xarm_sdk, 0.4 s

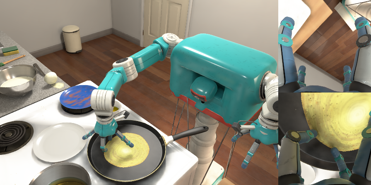R 596 -96 39, -1 1 -100, 82 57 0, 41, tips 0 -28 123, 95 0 110, 0 27 123, -95 0 110. L 329 332 149, 0 0 -100, 0 -100 0, 126, tips 0 73 123, 73 0 123, 0 -73 123, -73 0 123. Camera 936 430 731, -56 -58 -59, -73 69 1
right.set_servo_cartesian([596.3, -96.2, 39.4, -179.9, -0.5, 125.0])
right.set_gripper_position(279)
right.move_thumb(0.0, -27.5, 123.3)
right.move_index(95.1, 0.0, 109.6)
right.move_middle(0.0, 27.2, 123.4)
right.move_ring(-95.1, 0.0, 109.6)
left.set_servo_cartesian([329.1, 332.0, 149.4, 180.0, 0.1, 0.0])
left.set_gripper_position(850)
left.move_thumb(0.0, 72.7, 123.1)
left.move_index(72.8, 0.0, 123.1)
left.move_middle(0.0, -72.8, 123.1)
left.move_ring(-72.8, 0.0, 123.1)

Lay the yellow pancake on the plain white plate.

right.set_servo_cartesian([595.5, -96.3, 36.9, -180.0, -0.5, 125.0])
right.set_gripper_position(278)
right.move_thumb(0.0, -26.8, 123.0)
right.move_index(97.0, 0.0, 108.6)
right.move_middle(0.0, 27.0, 123.5)
right.move_ring(-97.0, 0.0, 108.6)
left.set_servo_cartesian([329.2, 332.1, 149.2, 180.0, 0.0, 0.0])
